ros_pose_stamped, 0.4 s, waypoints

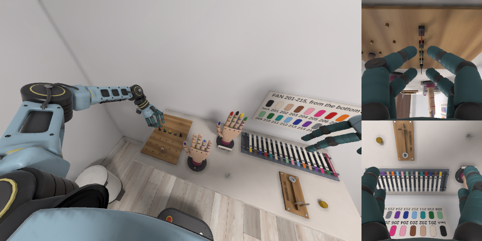R 419 -328 316, 0 0 -100, 0 100 0, 112, tips 19 -66 131, 19 66 131, -19 66 131, -19 -66 131. L 517 294 72, -1 -50 -86, 100 -1 0, 13, tips 19 15 131, 19 -14 131, -19 -15 131, -19 14 131. Base. Camera 128 26 617, 63 22 -75, 33 -94 0
right_pose: {position: {x: 0.4191, y: -0.3283, z: 0.3163}, orientation: {x: 0.000, y: -1.000, z: 0.001, w: 0.001}}
right_gripper: {position: 0.1117}
right_thumb: {thumb_x: 0.0186, thumb_y: -0.0659, thumb_z: 0.1311}
right_index: {index_x: 0.0186, index_y: 0.0657, index_z: 0.1312}
right_middle: {middle_x: -0.0186, middle_y: 0.0657, middle_z: 0.1312}
right_ring: {ring_x: -0.0186, ring_y: -0.0657, ring_z: 0.1312}
left_pose: {position: {x: 0.5172, y: 0.2943, z: 0.0724}, orientation: {x: 0.687, y: 0.679, z: -0.186, w: 0.182}}
left_gripper: {position: 0.0128}
left_thumb: {thumb_x: 0.0188, thumb_y: 0.0148, thumb_z: 0.1313}
left_index: {index_x: 0.0186, index_y: -0.0143, index_z: 0.1311}
left_middle: {middle_x: -0.0186, middle_y: -0.0147, middle_z: 0.1309}
left_ring: {ring_x: -0.0186, ring_y: 0.0142, ring_z: 0.1309}
base: {forward: 0.0000, left: 0.0000, turn_left: 0.000}

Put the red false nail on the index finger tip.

right_pose: {position: {x: 0.4194, y: -0.3283, z: 0.3163}, orientation: {x: 0.000, y: -1.000, z: 0.000, w: 0.001}}
left_pose: {position: {x: 0.5168, y: 0.2875, z: 0.0507}, orientation: {x: 0.687, y: 0.679, z: -0.185, w: 0.182}}
left_gripper: {position: 0.0133}
left_thumb: {thumb_x: 0.0188, thumb_y: 0.0149, thumb_z: 0.1314}
left_index: {index_x: 0.0186, index_y: -0.0146, index_z: 0.1312}
left_middle: {middle_x: -0.0186, middle_y: -0.0150, middle_z: 0.1310}
left_ring: {ring_x: -0.0186, ring_y: 0.0142, ring_z: 0.1311}
base: {forward: -0.0001, left: 0.0000, turn_left: 0.000}
